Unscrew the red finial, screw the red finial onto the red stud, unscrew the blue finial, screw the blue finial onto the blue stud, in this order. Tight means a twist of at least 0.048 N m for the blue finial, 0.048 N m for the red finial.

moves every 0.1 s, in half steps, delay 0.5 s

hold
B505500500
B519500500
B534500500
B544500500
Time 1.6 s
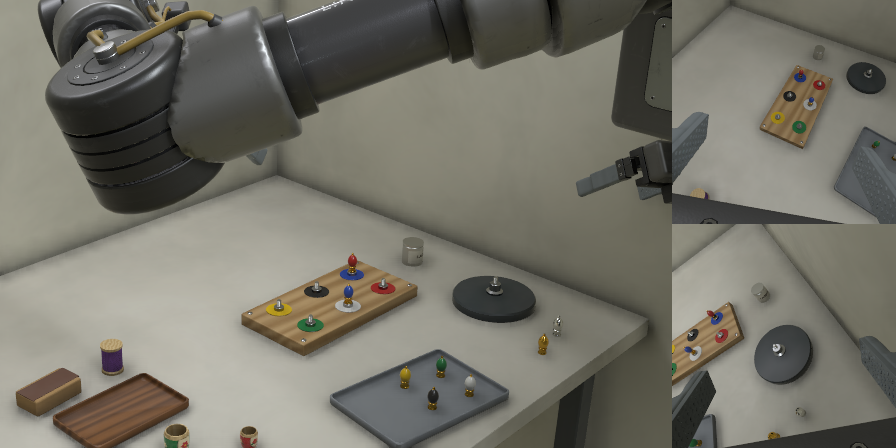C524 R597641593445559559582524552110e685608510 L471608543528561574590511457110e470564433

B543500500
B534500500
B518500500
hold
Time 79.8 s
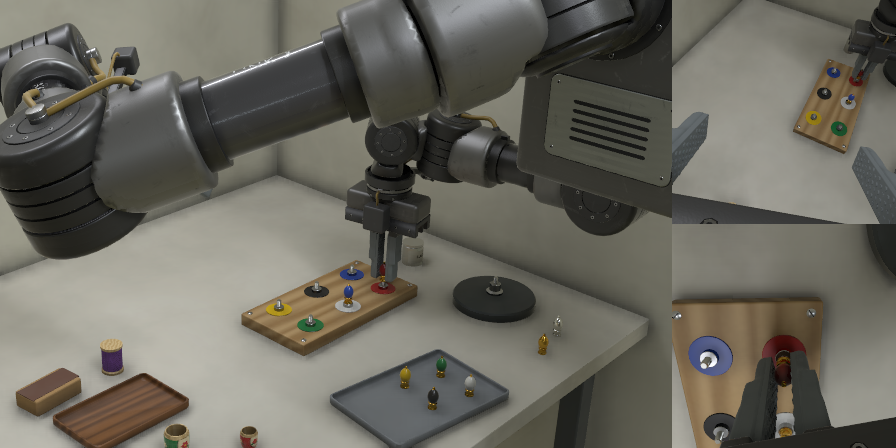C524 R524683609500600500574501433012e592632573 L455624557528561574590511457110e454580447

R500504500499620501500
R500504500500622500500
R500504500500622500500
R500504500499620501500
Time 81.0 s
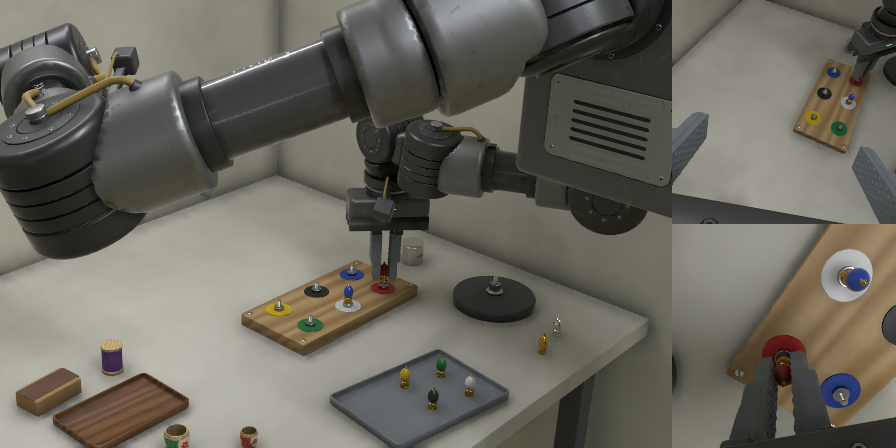C524 R524684609500600501400500510012e591631577 L455625557528561574590511457110e454580447

R500504500500620500500e480490499
R500504500500622500500e492498497
R500504500500614500500e497500497
R500504500500574500500
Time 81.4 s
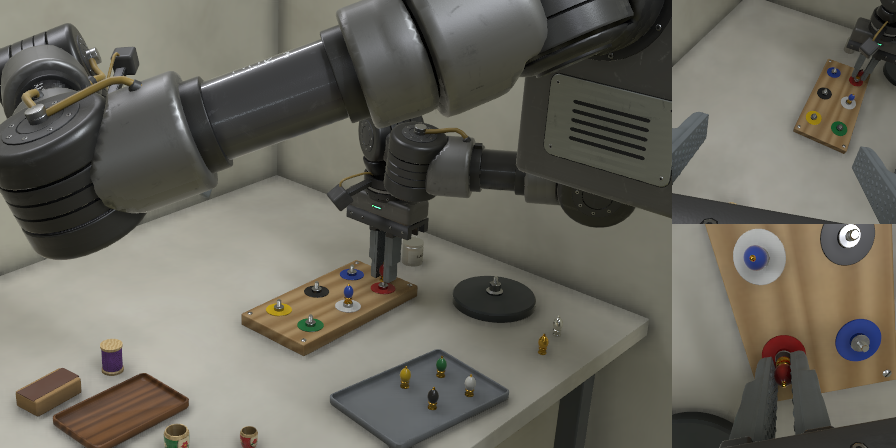C524 R524684609500600500441500580012e587629578 L455624557528561574590511457110e454580447

R500504500500532500500
hold
hold
R500504500500500500510
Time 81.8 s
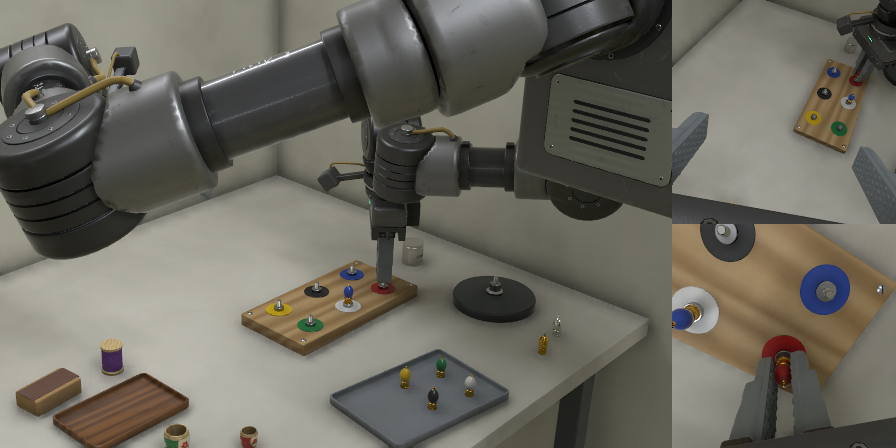C524 R524684609500600500518500598012e584628578 L455625557528561574590511457110e454580447

R500504500500500500509
hold
hold
R501500499500492500500
R501498499500454500500
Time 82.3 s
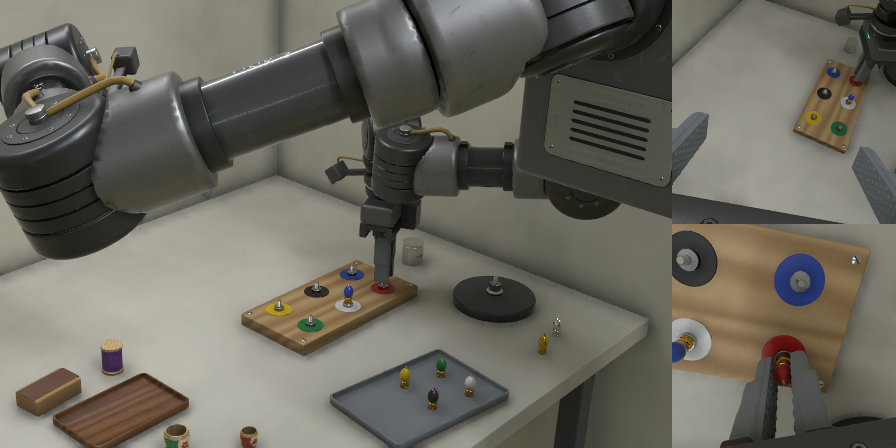C524 R524684609500600500532500595012e584627578 L455624557528561574590511457110e454580447

R500500500500412500500
R501500501500386500500
R501500501500382500500
R500500500500382500500
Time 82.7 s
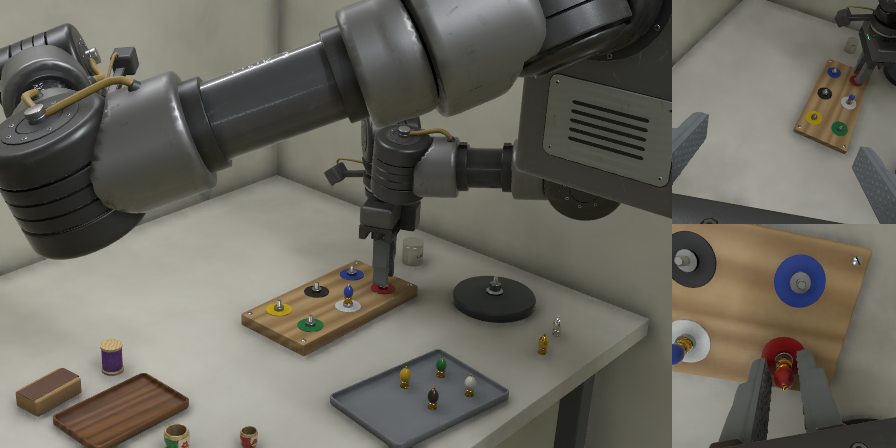C524 R524684609500600500531500595021e584627578 L455625557528561574590511457110e454580447

R500500500499380501500
R500498500499382501500
R500500500500382500500
R500500500500382500500
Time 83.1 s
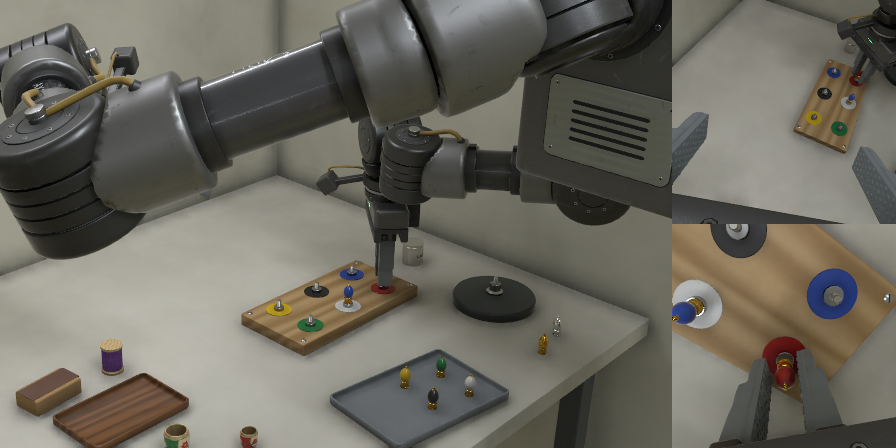C524 R524684609501600500481500598021e587629578 L455625557528561574590511457110e454580447

R500500500500382500500
R500500500500382500500
R500500500500380500500
R500498500500380500500
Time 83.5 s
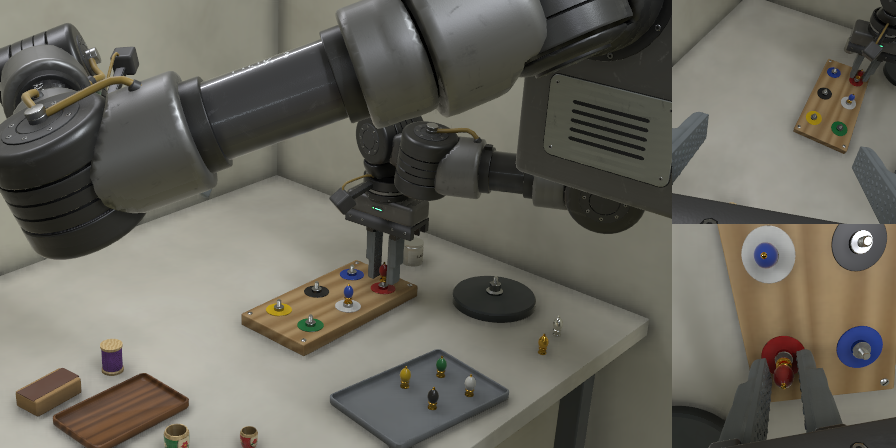C524 R524684609500600500409500542021e592632576 L455625557528561574590511457110e454580447

R500498500500380500500
R500500500500380500500
R501500499500382500500
R501500499499382499500
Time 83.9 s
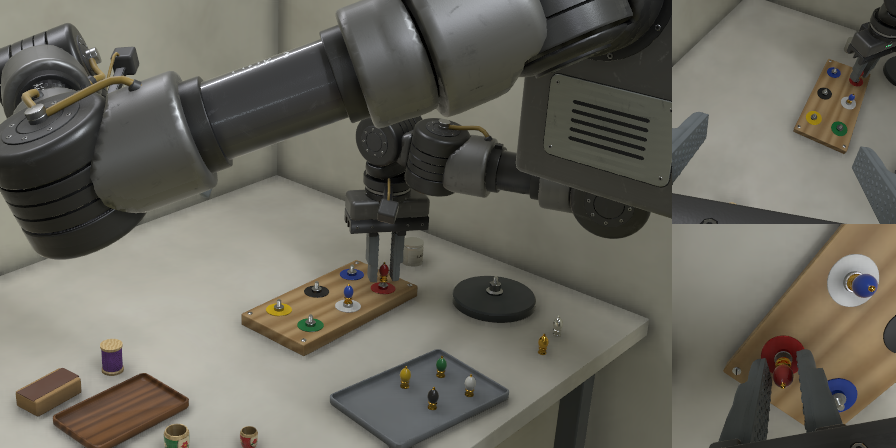C524 R524684609500600501404500471021e593633575 L455625557528561574590511457110e454580447

R500500500499382499500
R500500500500380500500
R500500500500382500500
R500498500500382500500
